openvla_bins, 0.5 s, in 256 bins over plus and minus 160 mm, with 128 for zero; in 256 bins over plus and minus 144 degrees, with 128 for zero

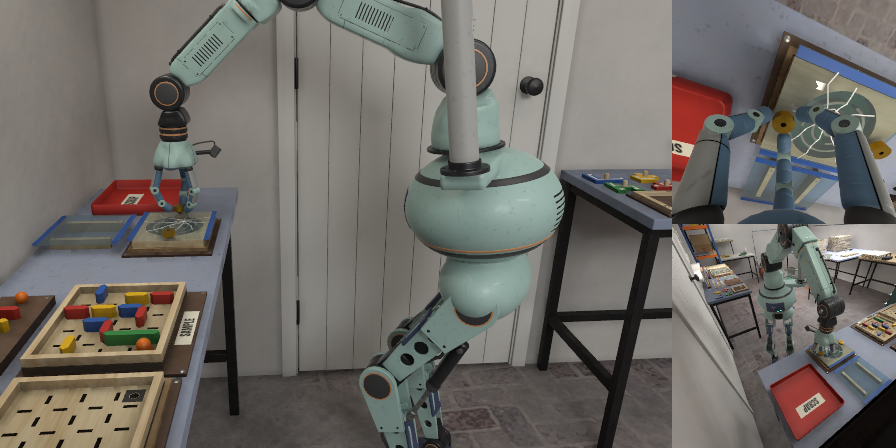R -355 -45 1289, -2 94 34, -6 34 -94, 32, tips 0 -24 147, 21 12 147, -21 12 147. Base. Camera 457, 2 -94 -34

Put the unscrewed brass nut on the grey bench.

128 128 128 128 177 146 58 128 128 128 128 128 128 128 128 128 128 128 128
